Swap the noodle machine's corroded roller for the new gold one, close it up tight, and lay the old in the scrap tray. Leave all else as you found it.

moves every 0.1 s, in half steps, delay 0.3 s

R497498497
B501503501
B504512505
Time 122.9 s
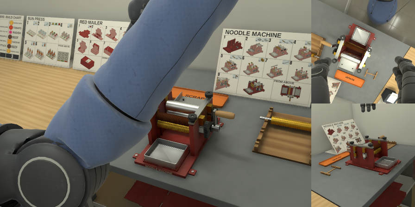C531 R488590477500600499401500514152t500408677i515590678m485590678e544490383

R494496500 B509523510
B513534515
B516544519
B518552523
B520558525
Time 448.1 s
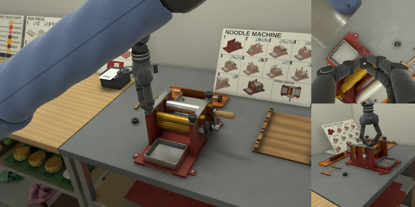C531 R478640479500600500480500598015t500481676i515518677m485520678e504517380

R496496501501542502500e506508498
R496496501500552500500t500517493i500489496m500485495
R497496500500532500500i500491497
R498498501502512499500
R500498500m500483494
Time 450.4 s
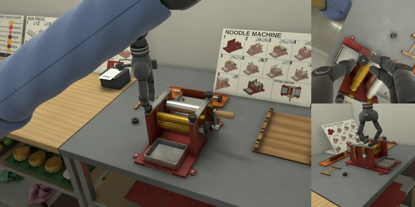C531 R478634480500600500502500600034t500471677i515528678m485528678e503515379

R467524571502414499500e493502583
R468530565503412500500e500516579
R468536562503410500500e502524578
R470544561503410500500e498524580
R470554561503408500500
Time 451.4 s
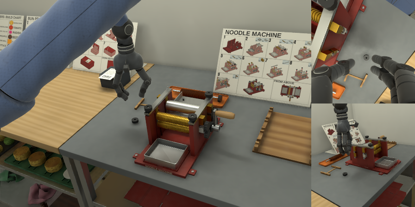C531 R462647514500600499400500498040t500468677i515531678m485530678e494511422

R497550502503450500500
R497536500503476500500
R497520500503492500500
R500506497
hold
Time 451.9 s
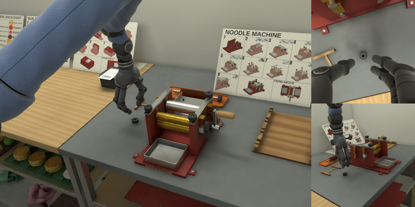C531 R459664521500600499425499434040t500468677i515531678m485530678e490514438

R498498497
hold
hold
R499514498
R500530497t500506498i500496499m500496499
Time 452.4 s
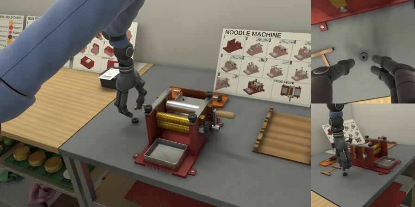C531 R459668521500600500429500429040t500468677i515531678m485530678e490515439

R502540496t500502500i500497500m500498500
R500538497t500506499i500496499m500496499
R500532497t500501501i500498501m500498501
R499522498t500503501i500496501m500491501
R498510497t500503501m500497501
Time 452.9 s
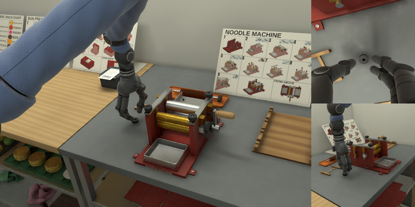C531 R459674521500600500429500429034t500471676i515528677m485528677e491518441

Rt500505500i500495500m500495500
Rt500505500i500494500m500496500
R499496498t500511496i500491497m500490497
Rt500520491i500485494m500482493
Rt500523489i500484493m500480492
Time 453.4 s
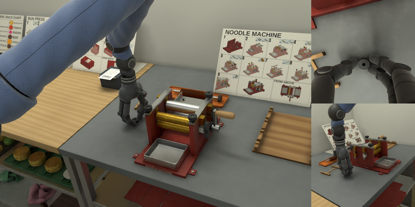C531 R460680521500600500429500429025t500476677i515524678m485523679e492522443

R499494498t500516493i500490496m500484494
R499474498500490500500t500510496i500497499m500487495
R499452498500476500500i500499500
R502428496502448499500
R508412494500422500500t500511496i500496499m500485495e472434471
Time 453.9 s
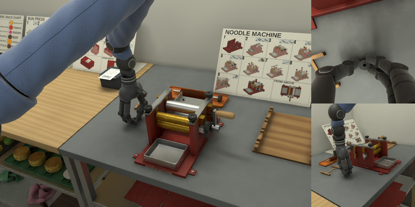C531 R460680521500600500429500429016t500480675i515516676m485521678e492522443

R519406492499410498500t500514495i500494498m500483494
R526408491499408498500t500517493i500491497m500481492
R535414487499408498500
R542420487500410500500m500480492
R547424486500412500500m500481493
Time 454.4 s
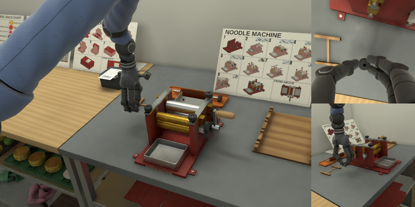C531 R462662521500600500475500403017t500480675i515517676m485521678e486507436

R550426484499412498500
R554430483499412498500e458446476
R558436481500412500500e459452480
R564442479500412500500t500516494i500493498
R570452477500412497500
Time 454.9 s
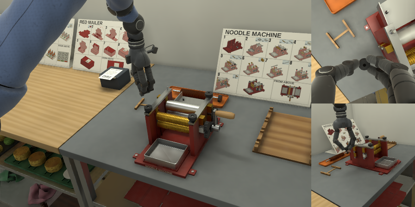C531 R474641517500600500554500416016t500480675i515517676m485521678e477491424

R568466478500418497500e481482494
R558490481499428498500e522516489
R541512485499444498500t500515494i500494498m500482493e557546486
R521526492499468498500e563554489
R505524496e551546495
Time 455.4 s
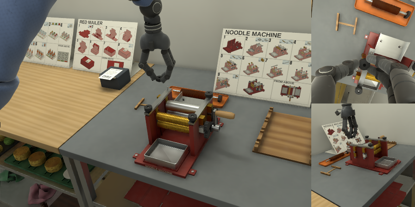C531 R490628513500600500596500473016t500480675i515517676m485521678e467479418

R494512499t500514495i500495499m500483494
Rt500509497i500499500m500486495
hold
hold
Rt500509497m500487496
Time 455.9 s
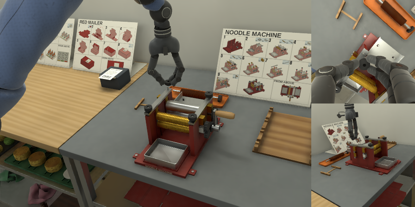C531 R497633511500600500600500507016t500480675i515517677m485521678e479488414

hold
hold
Ri500499500
R498496497501498502500t500508497
hold
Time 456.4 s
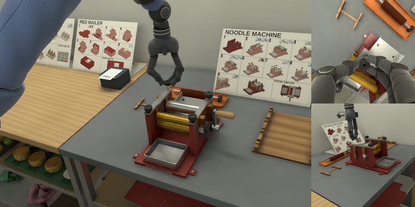C531 R497633511500600499600500507017t500479676i515517677m485521678e479488415

Ri500499500m500488496
R497498500500498500500
R494504509502486499500
R493512517502474499500t500507498
R493514517500476500500i500500499
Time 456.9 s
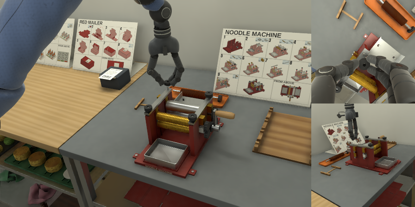C531 R497633511499600500600501507017t500479676i515518677m485521678e479489414

R495512511500484500500t500508497i500499500m500487495
R498512504502492499500t500507497i500501500m500488495
R499512498m500488496
R498506497t500508497
R498500497500500500500t500509497i500499500m500487496
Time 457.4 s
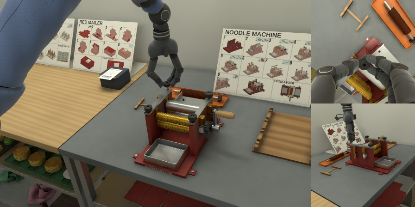C531 R496636514500600500597501522018t500479676i515518677m485521678e478489419

Rt500510497i500498500m500486495
hold
hold
R498500497t500509497i500499500
R499504498500506500500t500508497m500488496
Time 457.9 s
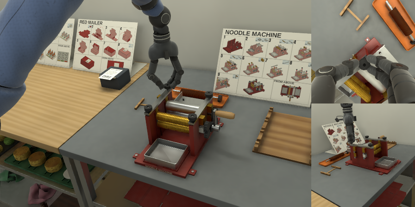C531 R496638514500600500597500525017t500479676i515518677m485521678e478490420

R499504498500542500500t500507497i500501500
R500500500500580500500
R500500500500600500500t500509497i500501500
R500500500500604500500t500511496i500499500m500486495
R500500500501606502500t500514495i500497500m500484494
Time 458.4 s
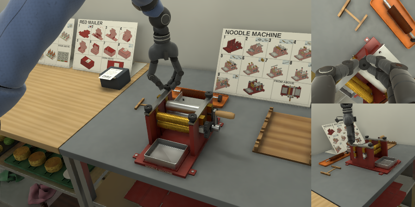C531 R496639515500600500599500513018t500479676i515517677m485521678e480492420

R502500499501606502500m500483494
R500500497500604500500
R500500497498604501500m500485495
R500500497498606501500
R502500496500606500500t500512496i500499500m500486495
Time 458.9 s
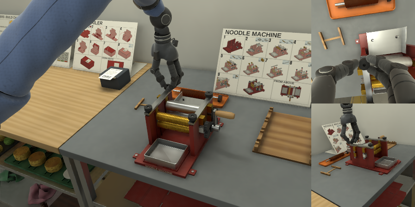C531 R497639515500600500569500428017t500479676i515517677m485521678e490502415

R499500496500604500500t500511496
R501500494500604500500t500510496i500501500m500487495
R499500496500604500500
R498500494500606500500
R498500494500604500500t500511496i500498500m500485495
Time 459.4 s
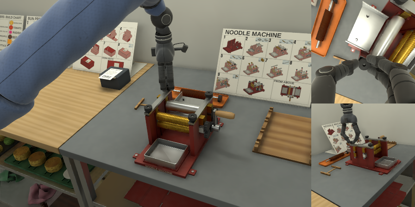C531 R498639515500600500481500402017t500479676i515517677m485521678e498512411

R497500492500602500500t500514495i500496500m500483494
R495500494500600500500t500514494i500496499
R495500494500600500500i500497500
R496500495500598500500t500513495i500499500m500484495
R496500495500600500500m500484494
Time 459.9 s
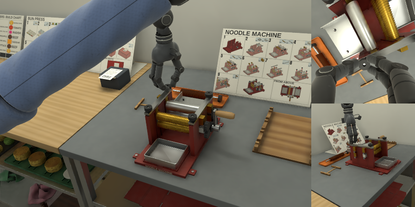C531 R498639514500600500414500449017t500479676i515517677m485521678e504522408

R495500496500600500500m500485495
R495500496498600501500t500512495m500484494
R495500496498598501500
R493500497499594498500t500512496e499498508
R495500496499594498500e493484507
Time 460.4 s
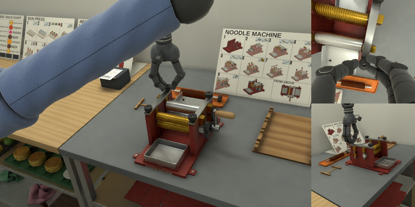C531 R498639513500600501411500545017t500479676i515517677m485521678e509531406

R493500497500596500500
R496500498500598500500
R496500498500594500500e505516506
R494500499500592500500e493488507
R496500498500594500500i500499500m500485495
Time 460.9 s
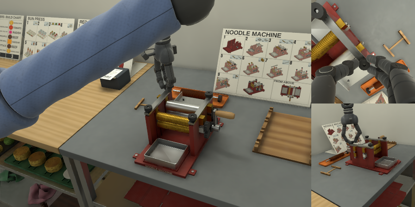C531 R497639513500600500477500597017t500479676i515517677m485521678e509532407

R497500500498596501500t500510496m500488496e505512506
R497500500500566503500t500504499i500499500m500494499e504508505
R498498497t500499500i500500499m500500499e495488504
R499496496500490500500t500498500i500502500m500502500e488476504
R499496496500466500500t500497500i500503500m500503500e494488502
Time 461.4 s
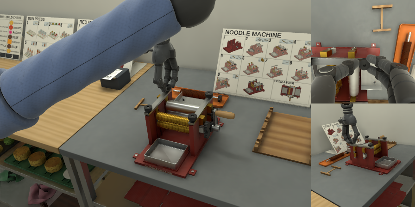C531 R496639514501600500552500585017t500480676i515517677m485521678e509533408

R501494494502438499500t500496500i500505501m500504500
R501494494502414499500t500495500i500508501m500505500
R501494494499402498500i500508501m500503500
R500494497499400498500i500505500m500501500
R499496498500400500500i500502500
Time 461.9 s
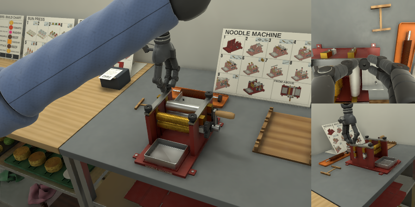C531 R496639514500600500549500587024t500476676i515520677m485524678e508529407

R500496497500400500500
R500496497500400500500
R500496497502400499500
R500496500502400499500e480470510
R502494499500400500500
